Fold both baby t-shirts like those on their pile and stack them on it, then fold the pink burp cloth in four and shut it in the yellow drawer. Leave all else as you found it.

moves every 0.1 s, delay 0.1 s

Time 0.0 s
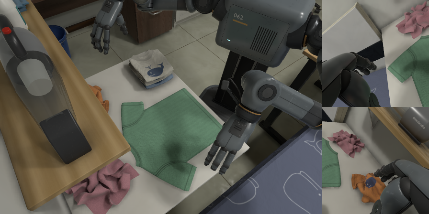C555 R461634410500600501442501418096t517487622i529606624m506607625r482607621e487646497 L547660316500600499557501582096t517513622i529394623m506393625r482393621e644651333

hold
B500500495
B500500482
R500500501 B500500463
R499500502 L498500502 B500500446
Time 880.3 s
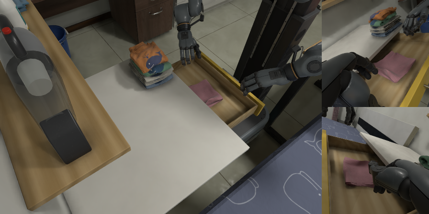C555 R540696452522595476489478403000t555583593i524545587m506552605r486563612e537594550 L597679392488597520599510510075t517499624i528408625m506408624r483408621e702587377

Rt487489504
Rt495497500i500500496m500500493
Rt498498500m500501495r500501494
R503496501499501501500t497498501
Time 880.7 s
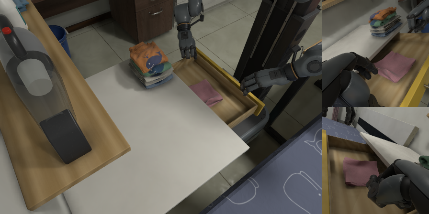C555 R540696452522595476489478403000t540567601i525542566m506540568r487537564e537594550 L597679392488597520599510510075t517499624i528408625m506408624r483408621e702587377

R508491503497502502500t499498501
R513486506496504503500t499499500i500500499r500500499
R516483508495506503500t499500500
R518483509494507504500
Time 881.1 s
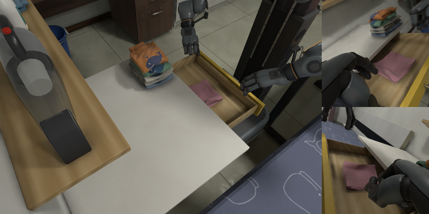C555 R543691454518594472486474405000t539564602i525542565m506541565r487538559e545594555 L597679392488597520599510510075t517499624i528408625m506408624r483408621e702587377

R519485510493508505500
R521490511493509505500
R523496512492510506500
R524501513492511506500
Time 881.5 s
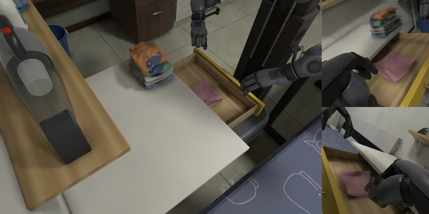C555 R552685458507592460477463410000t538563602i525542564m506541565r487538559e566592562 L597679392488597520599510510075t517499624i528408625m506408624r483408621e702587377

R526505514492512506500
R525507513492513507500e534500498
R525509513492513507500
R523512511492513508500
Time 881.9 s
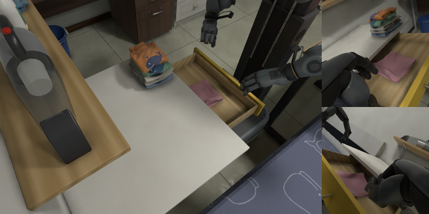C555 R562687463490586450466450421000t538563602i525542564m506541565r487538559e584590563 L597679392488597520599510510075t517499624i528408625m506408624r483408621e702588377

R522517509492513508500
R520525506492511508500
R517533503493510508500
R512534501494508507500
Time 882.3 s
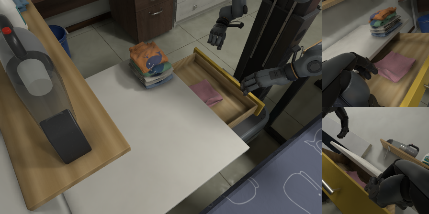C555 R571696467471577443460436434000t538563602i525542564m506541565r487538559e594597557 L597678392488597520599510510075t517499624i528408625m506408624r483408621e702588377

R506532499496507505500
R500528498499505503500
R498525497500503502500
R497522496500502501500
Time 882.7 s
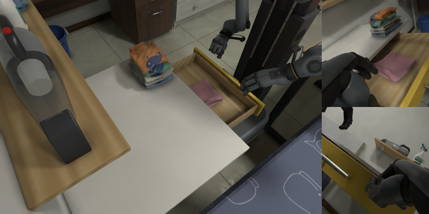C555 R573709466460571442459430442000t538563602i525542564m506541565r487538559e597611546 L597678392488597520599510510075t517499624i528408625m506408624r483408621e702588377

R496518496500502501500
R496512497
R498506499
hold
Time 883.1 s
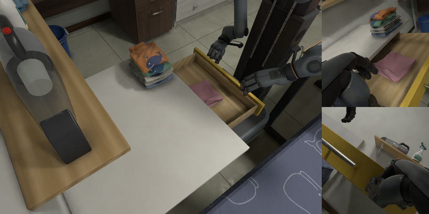C555 R571715465458570443459429443000t538563602i525542564m506541565r487538559e596617539 L597679392488597520599510510075t517499624i528408625m506408624r483408621e702588377

hold
hold
hold
R497500499
R495500497
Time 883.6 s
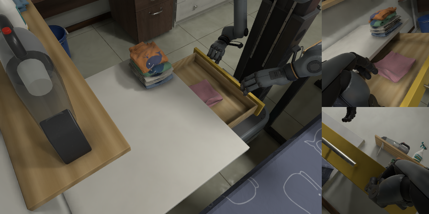C555 R571716465458571443459429443000t538563602i525542564m506541565r487538559e596617539 L597679392488597520599510510075t517499624i528408625m506408624r483408621e702588377

R493500495
R493500495
R493500495
R493500495
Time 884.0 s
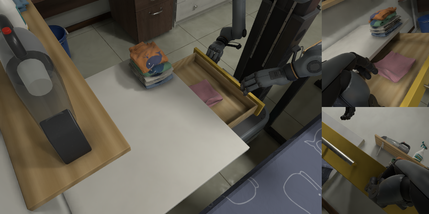C555 R568716463458571443459429443000t538563602i525542564m506541565r487538559e595618538 L597679392488597520599510510075t517499624i528408625m506408624r483408621e702588377

R492499494
R492499494
R491500494
R488500492
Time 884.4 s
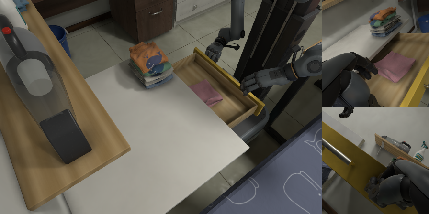C555 R566715461458571443459429443000t538563602i525542564m506540564r487538559e594618538 L597678392488597520599510510075t517499624i528408625m506408624r483408621e702588377

R483501489m500500501
R479501486
R476501485m500501502
R475501484r500500501
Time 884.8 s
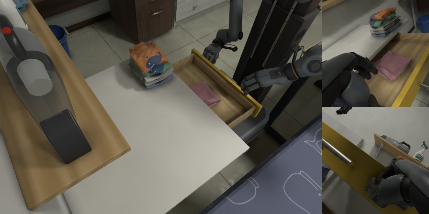C555 R562715458457570443459429443000t538563602i525542564m506539563r487537558e593620537 L597678393488597519599511510075t517499624i528408625m506408624r483408621e702588377

R474501482e487506496
R473501481m500502503r500500502
R472501481r500501502
R471501480
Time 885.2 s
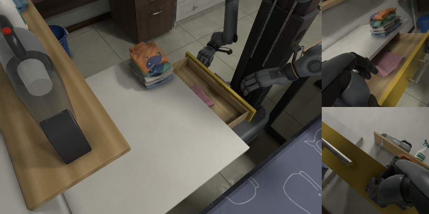C555 R553715452457570443459429443000t538563602i525542564m506540563r487537559e590622535 L597678393488597519599510510075t517499624i528408625m506408624r483408621e702588377

R471500480m500502503
R472500480m500502503 L499500499
R472500480m500502504
R472500480
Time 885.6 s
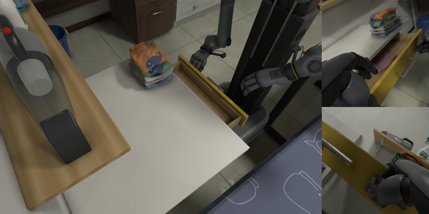C555 R543715445457570443459429443000t538563602i525542564m506540564r487538560e586624532 L597678393488597519599510510075t517499624i528408625m506408624r483408621e702588377

R473500480
R475500481
R477500482
R478499483
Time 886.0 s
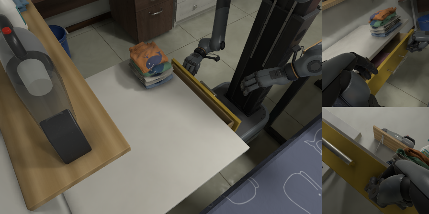C555 R535716439457570443459429443000t538563602i525542564m506540564r487538560e582627528 L597678393488597519599510510075t517499624i528408625m506408624r483408621e702587377

R479499484
R480500485r500501500
R482500486
R485499487r500500499
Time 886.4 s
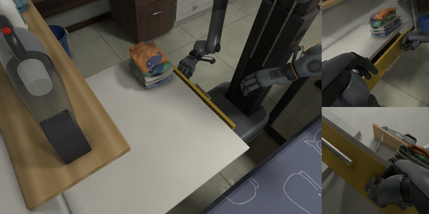C555 R528716435457570443459429443000t538563602i525542564m506540564r487538560e579629525 L597678393488597519599510510075t517499624i528408625m506408624r483408621e702587377

R487499489
R489500490r500499500
R491500492
Rm500503504
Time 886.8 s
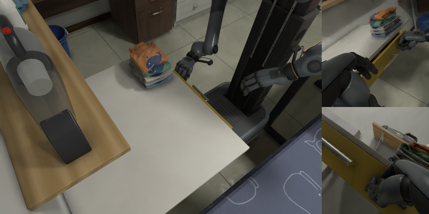C555 R525716433457570443459429443000t538563602i525542564m506540564r487538559e578630523 L597678393488597519599510510075t517499624i528408625m506408624r483408621e702587377

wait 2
R493499493
R491499491
R489499490
R488499489
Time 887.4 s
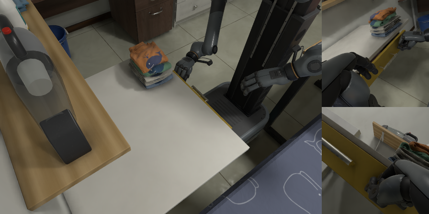C555 R525716432457570443459429443000t538563602i525542564m506540564r487537559e577630523 L597678393488597519599510510075t517499624i528408625m506408624r483408621e702587377

R487499489
R488499489
R489499490
R489499490
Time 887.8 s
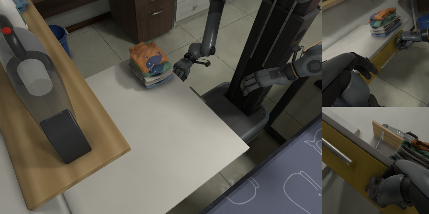C555 R522716430457570443459429443000t538563602i525542564m506540564r487537559e575631521 L597678393488597519599510510075t517499624i528408625m506408624r483408621e702587377

R489499490m500502505
R490499490
R491499491
R491499491m500503504
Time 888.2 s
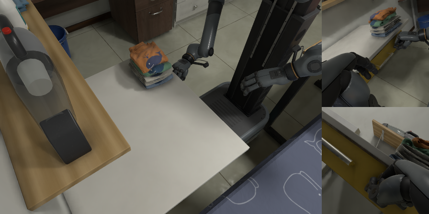C555 R519716428457570443459429443000t538563602i525542564m506540565r487537559e574631520 L597678393488597519599510510075t517499624i528408625m506408624r483408621e702587377

R490500491
R489500490m500504505
hold
hold
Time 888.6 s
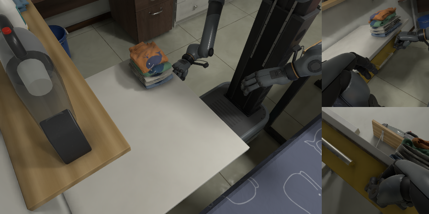C555 R519716428456570443459428444000t538563602i525542564m506540564r487537559e574632519 L597678393488597519599511510075t517499624i528408625m506408624r483408621e702587377

R496500495 Lt500501500i500499500m500499500r500499500
R504499501e500497508 Lt500502500i500497500m500497500r500497500
R513498507m500504505 Lt500502500
R521498514 Lt500502500i500498500m500497500r500497500
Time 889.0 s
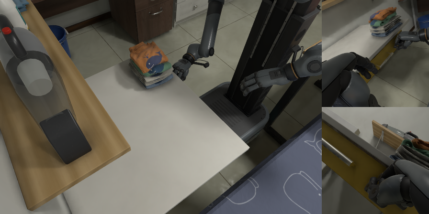C555 R520715429457570443459428444000t538563602i525542564m506542568r487537559e574631520 L597678392488597520599510510078t517501624i528406625m506406624r483406621e702587377

R526493521503499497500m500499498 Lt500503500i500497500m500497500r500497500
R526484524504499496500m500497496
R523476526506499495500 Lt500504500i500496500m500496500r500496500
R520471525508499494500m500498498 L499500500i500498500r500497500
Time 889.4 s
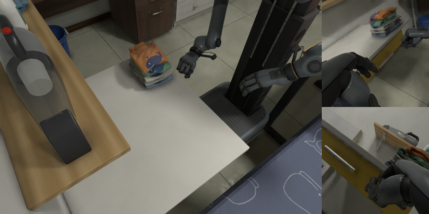C555 R531711438461574446456433440000t538563602i525542564m506542566r487537559e582626530 L597678392488597520599510510085t517504624i528402625m506403624r483403621e702587377

R517468524509499494500m500499499 Lt500504499i500496500m500496500r500496500
R514466522509499494500 Li500498500
R511466519509499494500 Lt500504499i500497499m500496500r500496500
R508466518509499493500 Lt500501500i500499500m500498500r500498500
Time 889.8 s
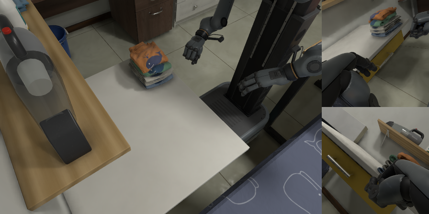C555 R539697448469585457452447431000t538563602i525542564m506540565r487537559e599613542 L597678392488597520599510510093t516508623i529398625m506398624r482398621e702588377

R505468516509499493500 Lt501503499i500497499m500496500r500497500
R503470514509499494500 Lt501500500i500500501m500499500r500499500
R501475512508500495500 Lt500503499i500497499m500497500r500497500
R500480509506500496500
